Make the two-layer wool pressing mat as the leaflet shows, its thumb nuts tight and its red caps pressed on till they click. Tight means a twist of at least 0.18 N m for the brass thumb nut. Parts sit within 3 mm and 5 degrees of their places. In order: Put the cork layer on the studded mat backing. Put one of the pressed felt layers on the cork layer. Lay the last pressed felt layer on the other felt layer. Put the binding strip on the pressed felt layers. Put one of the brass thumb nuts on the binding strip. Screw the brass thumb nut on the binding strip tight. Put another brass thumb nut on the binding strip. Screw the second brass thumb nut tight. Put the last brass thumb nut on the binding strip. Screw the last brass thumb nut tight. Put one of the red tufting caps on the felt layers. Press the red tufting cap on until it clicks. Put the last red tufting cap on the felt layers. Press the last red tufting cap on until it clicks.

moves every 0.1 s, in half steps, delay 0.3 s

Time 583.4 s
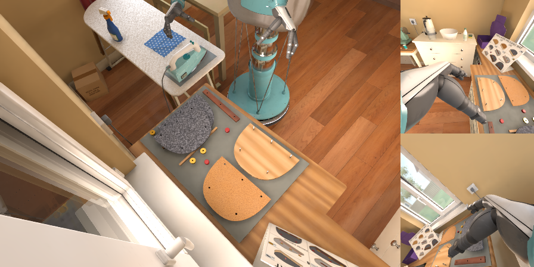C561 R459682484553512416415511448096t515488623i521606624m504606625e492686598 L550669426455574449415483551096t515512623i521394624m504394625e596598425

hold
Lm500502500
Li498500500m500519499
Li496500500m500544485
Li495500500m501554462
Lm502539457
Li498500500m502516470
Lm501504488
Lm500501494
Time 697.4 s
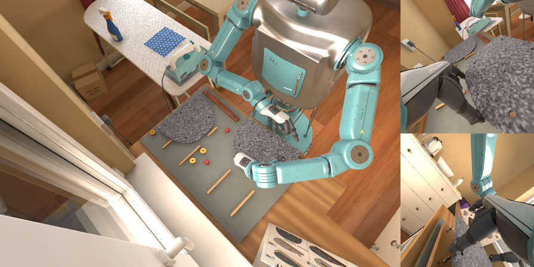C561 R561731368524581447558444441066t516494624i515605624m506544575e490723460 L520740341511599513574501432066t513510622i516402626m506456575e599695331

Rt487504499 L504502505500502500500
Li502507502
Rt487502498
Rt487501498
Rt487500498
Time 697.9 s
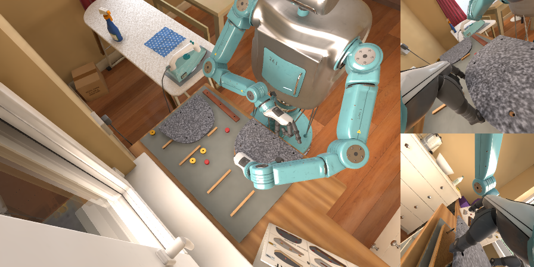C561 R563733366521581446557445440065t516494624i515605624m506544575e493725459 L519741342512599512570500429066t513510622i516401625m506456575e597695331

Rt487500498
Li502507501
hold
Li502506501
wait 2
Li502507502
hold
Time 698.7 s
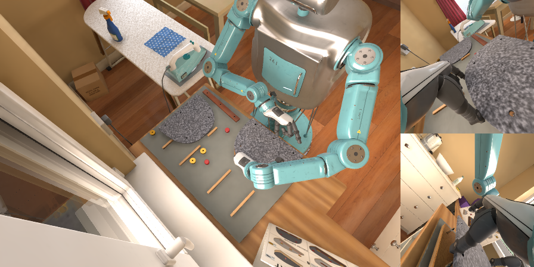C561 R563733366521581446557445440066t515493623i515605624m506544575e493725460 L519741342511599512570500428066t513510622i515401625m506456575e597695331

Li502508502
Rt487502498
hold
Rt488501499
Rt490501499 Li503507502
Rt493501499
Rt495501499
Li503507501
Rt496500499 Li503506501
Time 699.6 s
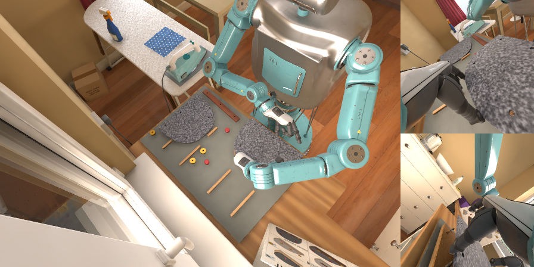C561 R563733366521581446557444440067t516493624i515605624m506544575e493725460 L519741342511599512570500428066t514510622i515402626m506456575e597695331

Rt496500499 Li502505501
Rt494500499
hold
hold
Li501506501
Rt492501500
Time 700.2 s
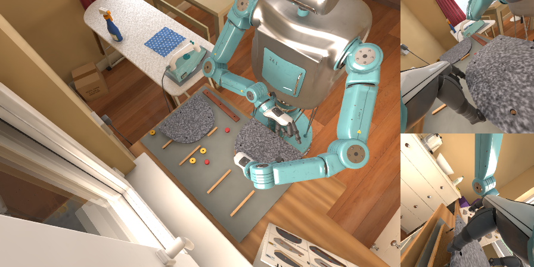C561 R563733366521581445558445440068t521492623i515605624m506544575e492725459 L520741342512599512570500428066t516510622i516402626m506456575e598695331

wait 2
Li501506501
Rt492501499
Li501507502
Li501507502
hold
Li501506501
hold
Li501505501
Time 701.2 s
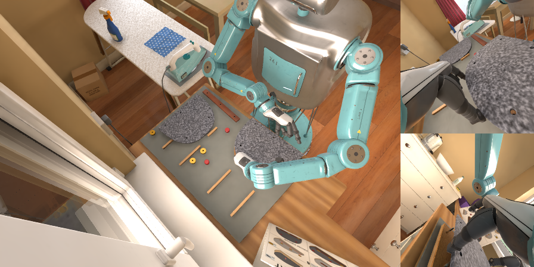C561 R563733366521581445558445440068t521492623i515605624m506544575e492725459 L520741342512599512570500428065t516510622i516403626m506456575e598695331

Li501504501
hold
Li502504501
Li502504501
Li502503501
hold
Li502503500
hold
Li502502500
Li501504501
Li501505502
Li501506502
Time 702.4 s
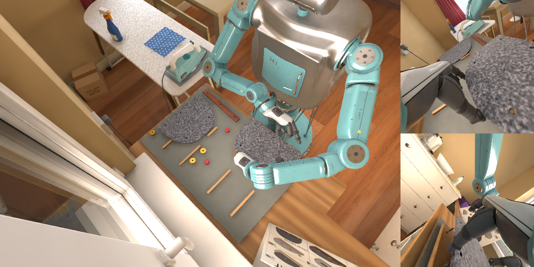C561 R563733366521581445558445440068t520492623i515605624m506544575e492725459 L520741342512599512570500428065t516510622i516402625m506456575e598695331

Li501505501
hold
Li502503501
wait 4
Li501503500
hold
Li501502500
Li501503501
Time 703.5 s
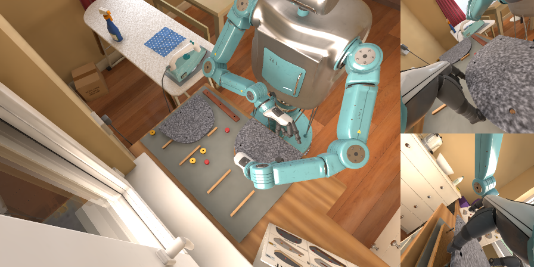C561 R563733366521581445558445440068t520492623i515605624m506544575e492725459 L520741342512599512570500428065t516509622i516402626m506456575e598695331

Li501504501
hold
hold
Li502505501
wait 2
Li501506502
hold
Li501506501
Li502505501
hold
Li502504501
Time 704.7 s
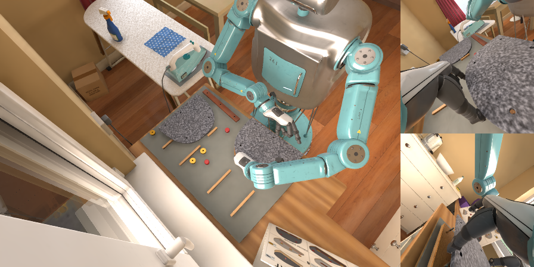C561 R563733366521581445558445440068t520492623i515605624m506544575e492725459 L520741342512599512570500428065t516509622i515403626m506456575e598695331

hold
Li502504501
hold
Li501503501
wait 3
Li502503500
Li502502500
hold
hold
Li501504501
hold
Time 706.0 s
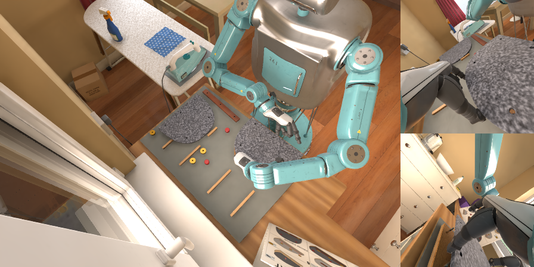C561 R563733366521581445558445440068t520492623i515605624m506544575e492725459 L520741342512599512570500428065t516509622i516403626m506456575e598695331

Li501505501
hold
hold
Li501505501
Li501506502
Li501505501
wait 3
Li502505502
Li502506502
Li502505501
hold
Li502503500
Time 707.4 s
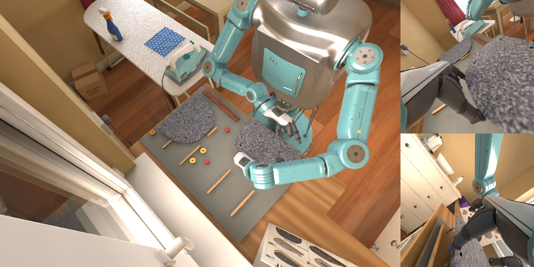C561 R563733366521581445558445440068t520492623i515605624m506544575e492725459 L520741342512599512570500428065t516509622i515403626m506456575e598695331

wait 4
Li502505501
hold
hold
Li501506502
hold
Li501507502
Li501506501
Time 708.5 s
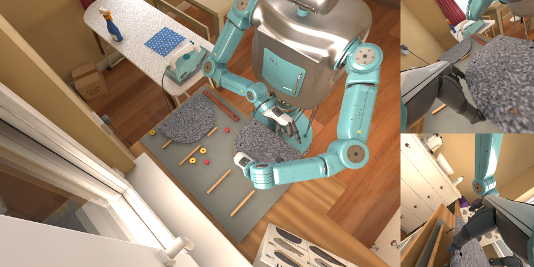C561 R563733366521581445558445440068t521492623i515605624m506544575e492725459 L520741342512599512570500428064t516509622i516404626m506456575e598695331

hold
Li502504500
Li502503500
hold
hold
hold
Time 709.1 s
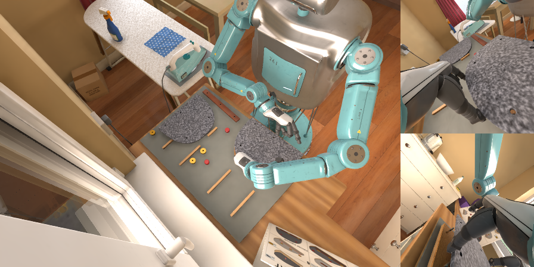C561 R563733366521581445558445440068t521492623i515605624m506544575e492725459 L520741342512599512570500428064t516510622i515404626m506456575e598695331

Li502504501
Li502505501
hold
Li501506502
hold
Li501507502
Li502506501
Li502505501
Li502503500
hold
Li502503500
Li501504501
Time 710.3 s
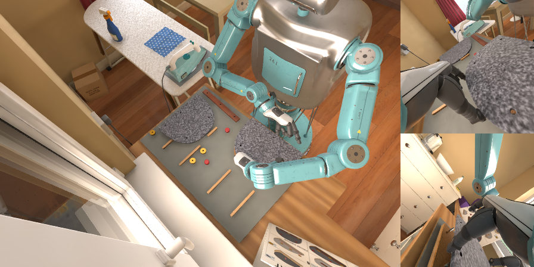C561 R563733366521581445558445440068t521492623i515605624m506544575e492725459 L520741342512599512570500428064t516510622i515405626m506456575e598695331

Li501505502
hold
Li502504501
Li502503500
Li502502500
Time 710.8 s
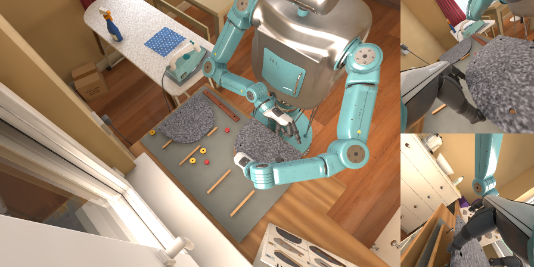C561 R563733366521581445558445440068t521492623i515605624m506544575e492725459 L520741342512599512570500428065t516509622i515404626m506456575e598695331

Li502501500
R494504496500500504500 L503504503503500501500
R494510496502498505500 L503508501505498502500i501502501
R496512495503496507500 L503512501506498504500i501503501
R496512495504496509500 L503512501506498504500
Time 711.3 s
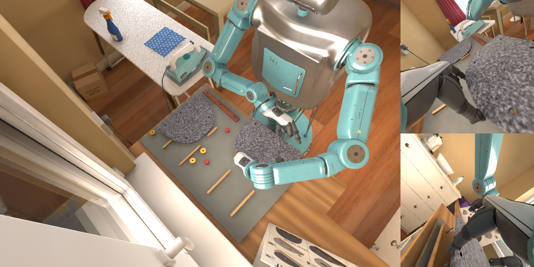C561 R563733366521581445558445440068t521492623i515605624m506544575e492725459 L520741342511599512570501428065t516509622i516403626m506456575e598695331

R494508496 L503508503506498504500
R494504496
hold
hold
Li501502500
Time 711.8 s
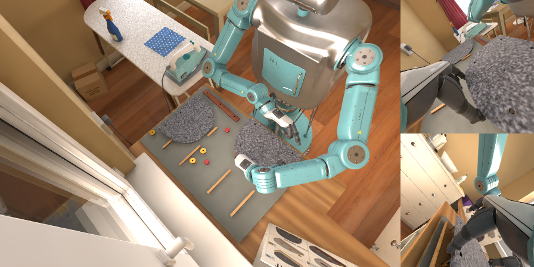C561 R562735366518584449561449439068t521492623i515605624m506544575e492724458 L520743342508598517571506430064t515509622i516403626m506456575e599697332

hold
hold
Li501503501
hold
Li501505501
Li501504501
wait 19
Li501503501
hold
hold
hold
Li501502500
hold
hold
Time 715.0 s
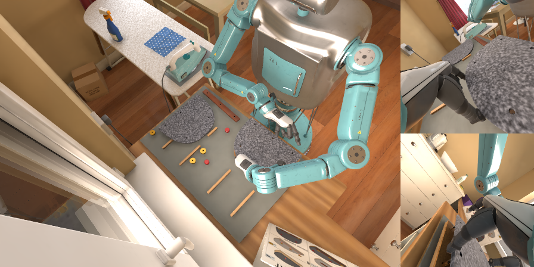C561 R563735366518584449561449439068t521491623i515605624m506544575e492724458 L520743342508598517571507430064t515509622i515403626m506456575e599697332

hold
Li501503501
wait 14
Li502502500
hold
hold
Li501505502
Li501506502
Li501504501
hold
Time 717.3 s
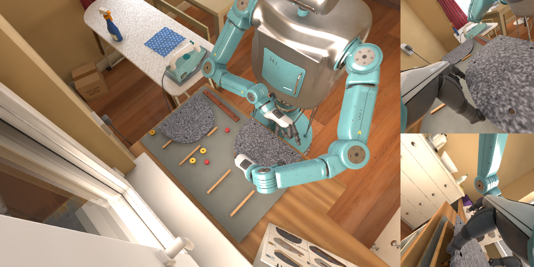C561 R563735366518584449561449439068t521491623i515605624m506544575e492724458 L520743342508598517571507430064t515509622i516403625m506456575e599697332

Li501502500
hold
hold
Li501503501
Li501504501
Li501504501
Li501503501
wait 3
R494502496 L503502503
L505504502i502502500
R494504496498498501500 L504504500499498498500
R494504496 L504504500
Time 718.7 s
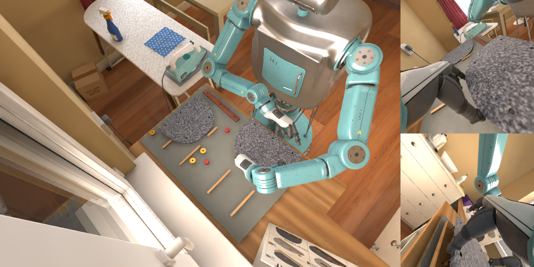C561 R563735366518584449561449439068t521491623i515605624m506544575e492724458 L520743342508598517571507430064t515509622i515403626m506456575e599697332

R494504496499498503500 L503504501
R493506494 L503506501
R493506494499498503500 L503506501i501503501
R496504495 L505504502
R497502499 L506504504i501505501
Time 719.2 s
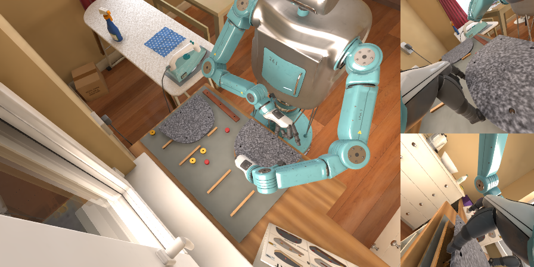C561 R562736366519584449561449439068t521491623i515605624m506544575e492724458 L520744341508598516572506430064t515509622i516403625m506456575e599698332

R497502499 L505504506i501504501
R496502500 Li501504501
R493504499 L501502506i501504501
R490504498 L500502504
L499502503
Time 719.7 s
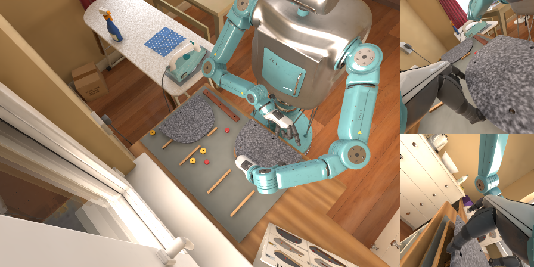C561 R563737366519584449561449440068t521491623i515605624m506544575e492724458 L520745341508598516572506430064t515509622i515403626m506456575e600698332

R494504496 L501504502
R496504495 L504504500
L505504502
hold
Li502503501
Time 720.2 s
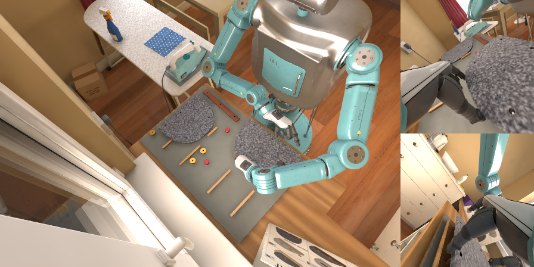C561 R562738366519584449561449439068t521492623i515605624m506544575e492724458 L520746341508598516572506430064t515509622i515404626m506456575e599698332

R496500495
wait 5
Li502503500
Li502502500
hold
Li502504501
Li502505502
hold
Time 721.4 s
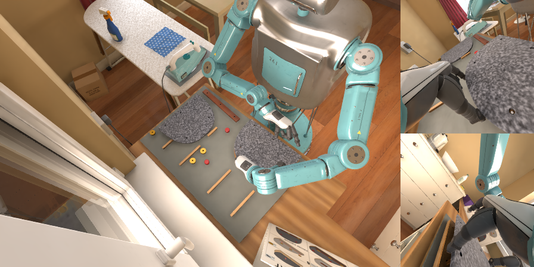C561 R563738366519584449561449439068t521492623i515605624m506544575e492724458 L520746341508598516572506430064t515509622i516403625m506456575e599698332

Li501504501
hold
Li501502500
hold
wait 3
Li502503501
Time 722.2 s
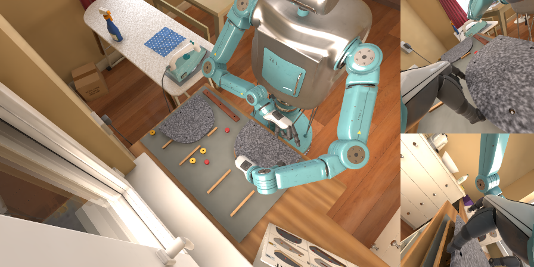C561 R563738366519584449561449439068t521492623i515605624m506544575e492724458 L520746341508598516572506430064t515509622i516403626m506456575e599698332

hold
hold
hold
Li501503501
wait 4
Li501502500
hold
Li501501500
hold
Li501502501
Li502503501
hold
hold
hold
Li501502500
hold
hold
hold
Li501503501
hold
Li501504501
Li502505501
hold
Li502505501
Li502505501
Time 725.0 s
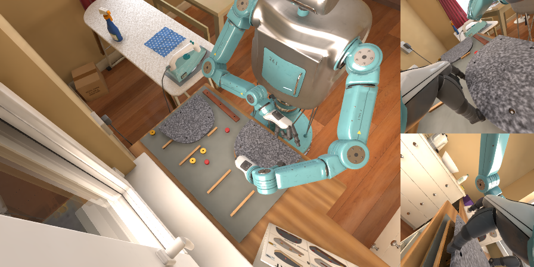C561 R563738366519584449561449439068t521492623i515605624m506544575e492724458 L520746341508598516572506430064t515509622i516404626m506456575e599698332

Li502506502
hold
Li501505501
R494502496 L503502503i501504500
R494506496 L503506503i502503500
R495510498 L503512503i502502500
R495516498 L502516504i502504501
R495520498 L501520502
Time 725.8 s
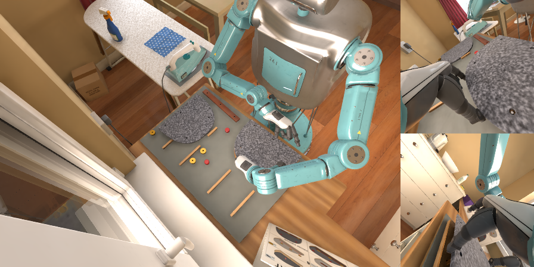C561 R563738366519584449561449439068t521492623i515605624m506544575e492724458 L520746341508598516572506430064t515509622i515405626m506456575e599698332

R497520497 L501522502i502505502
R497518499 L500518500i501505501
R501512502 L497512497i501503501
R504506505 L493506494
R508498507t494501500 L492498493
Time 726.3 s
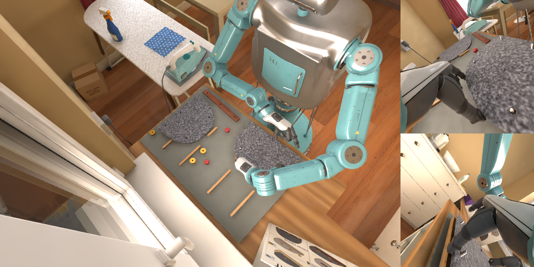C561 R563742366519584449561449440068t520492623i515605624m506544575e493725460 L520751341508598517572506430064t516509622i516404626m506456575e599700333

R508488507t496501500 L490488492i499496499
R508474507t500500499 L491474491t499502501i499490497e490480493
R505462506t503497501 L493460494t497503501i499489497
R504450505t504495501 L496450495t497503500
R503450503t501496500 L497450497t498502500
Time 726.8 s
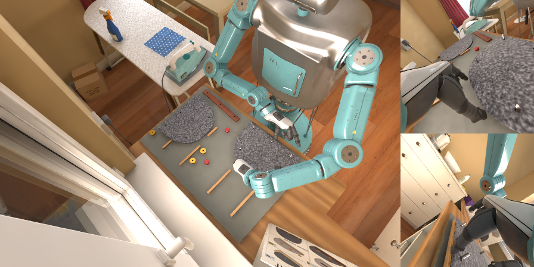C561 R564742368519584448562449440066t513493623i515605624m506544575e494726461 L518750339508598517571506430063t519508622i516404626m506456575e596700334

R501458502 L498458496
R501470502 L500470500
Li500499500
L500496500
hold
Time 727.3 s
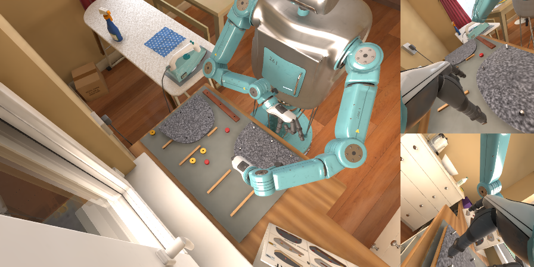C561 R565730369518584448562449440072t515488623i515605624m506544575e493724457 L517739338508598516572506430072t515513623i516395624m506456575e595694332

R500500500
hold
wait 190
R483500506504502505500 L493496508499494492500
R463502515510504508500 L484490518494488483500
R433504526517508514500 L473482532491478471500
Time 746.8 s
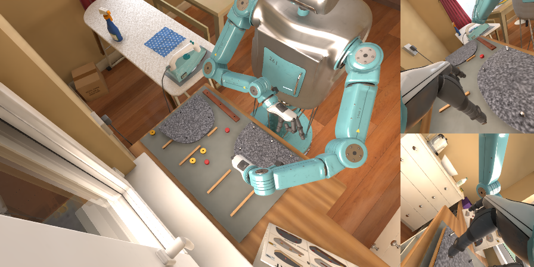C561 R565729369519584448562449440072t515488623i515605624m506544575e493724457 L517737338508598517572506430072t515512623i516395624m506456575e595694331

R413504535523510518500 L464480542488470464500
R401504538527510521500 L460480548485464463500
R397504540528508518500 L459484549483460466500
R395504539529506516500 L460490548481456471500
R394504541527504512500 L460494548479456477500e454472519
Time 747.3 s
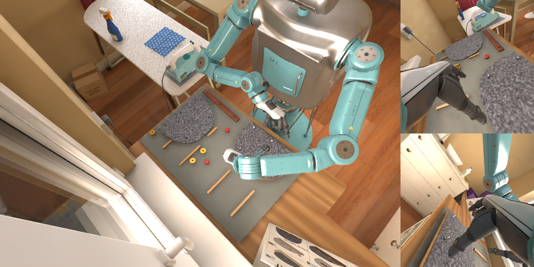C561 R550730376506591460563465430072t515488623i515605624m506544575e485719459 L511734346528595513582484445072t515512623i516395624m506456575e588690332

R393504539526502508500 L463496550477454484500
R393502539523502507500 L465498549478452490500
R393500539521500504500 L465500549479452496500
R394500541518498501500 L465500549479452503500
R392500542514498498500 L467500548480452509500
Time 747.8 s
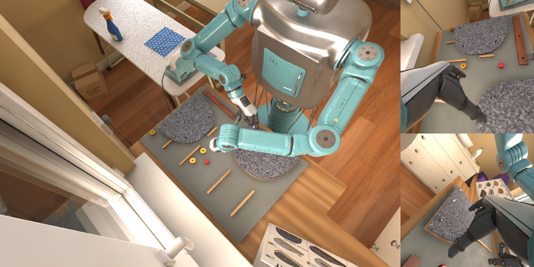C561 R521732387494598482562490423072t515488623i515605624m506544575e469705469 L502732359544589511590458485072t515512623i516395624m506456575e574683337

R392500542513496494500 L467498548482452514500
R392502542510494493500 L469500549486452522500
R392504542506494493500 L469502549487452525500
R393506544500494491500 L471512548492454530500
R393510544498494490500 L471520548496456535500e487524521
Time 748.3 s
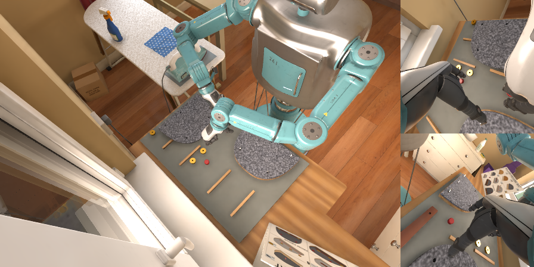C561 R493732399496600496564499423072t515488623i515605624m506544575e462695485 L493732371533594512588465532072t515512623i516395624m506456575e566681343

R393516544493492490500 L473530547500458539500
R399520543490492492500 L473538547504462542500
R415528536489494494500 L478548538506468537500
R437534526492494497500e503504501 L484550529504478529500
R465534514 L491540515503488516500
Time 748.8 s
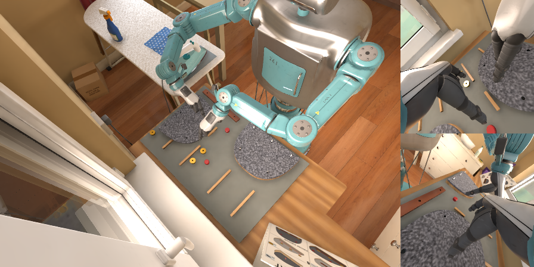C561 R465734411506600493569491428072t515488623i515605624m506544575e462691496 L484737384498599514574492567072t515512623i516395624m506456575e563687349

R487526506 L496528506
R498516501500500500500 L501516502
hold
hold
hold
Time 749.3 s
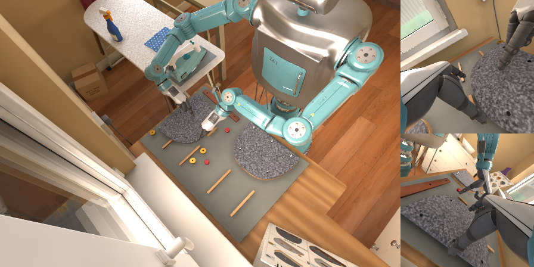C561 R454742415508599489571486431072t515488623i515605624m506544575e463693497 L480747389479596515565502576072t515512623i516395624m506456575e564697354

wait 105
R502504499 L500506500498498501500
R503512501 L500514500
R503520501 L500522500
R503526501 L502528499
R504524498 L502528499e502506504
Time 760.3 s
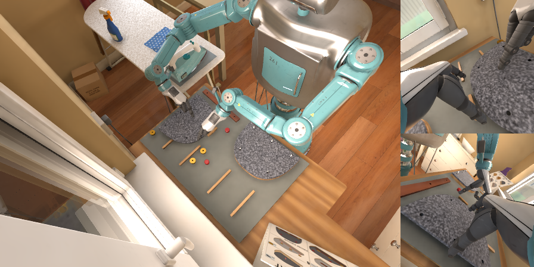C561 R454742415508599488571486431072t515488623i515605624m506544575e463693497 L480747389478597515564503577072t515512623i516395624m506456575e564698355

R505520498 L500522500
R506514493 L497512503
R509508491 L495508504
R509504491 L494504505
R509502491 L494500505
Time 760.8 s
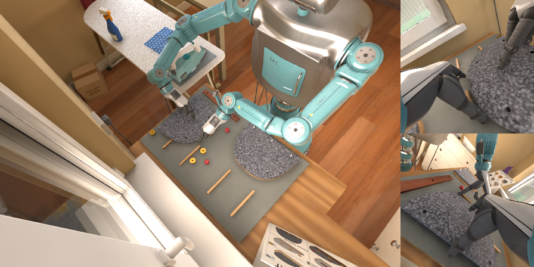C561 R455748415509599489571486431072t515488623i515605624m506544575e464696497 L480753389478597514564503577072t515512623i516395624m506456575e564700356

R506498493 L496498506
R505494496497502499500 L496496506500500500500
R501486497496500495500t501506502 L495488504
R500478500495500494500t501507503 L497480503500500500500t504498501
R500470500491500491500t501508503 L497468503499500498500
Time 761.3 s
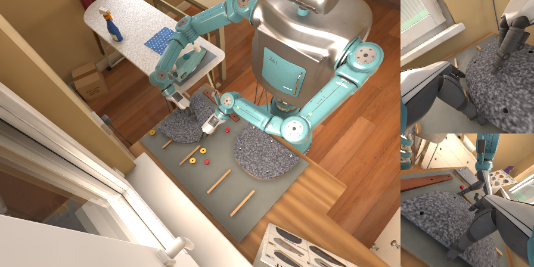C561 R457749413508599489571486431076t515484621i515605624m506544575e464697496 L479754390479597514564503577073t513513623i515395624m506456575e563700357

R499464503490500487500t500509503 L498460505498500495500t505498501
R496460502486500482500t500509502 L496452506495500494500t506499501
R496460502486500482500t500510502 L495450504494500492500
R498468501489500485500 L495458504497500493500t507499501e481470502
R500478500492498488500t501508502 L496470506498500496500
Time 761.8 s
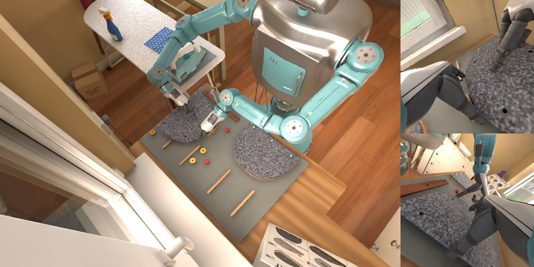C561 R456743414514598483569478431075t515484622i515605624m506544575e464696497 L479749390481597513564502577072t512512623i515394624m506456575e562698357

R504488498 L497484508499500498500t509498501
Rt501507502 L496492506t509498501i502500500
Lt509498501
Lt509498501
Rt501510503 Lt509498501i502499500
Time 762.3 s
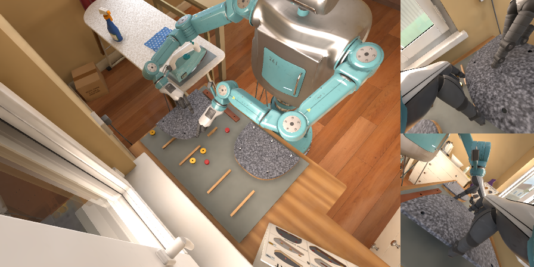C561 R455736414525594476566465434072t515487622i515605624m506544575e464696498 L479740390486599510564501577072t512512623i514394623m506456575e558692357

hold
Rt501512504 Lt508496502
Rt502513504 Li502499500
Rt502514504 Lt509497501
hold
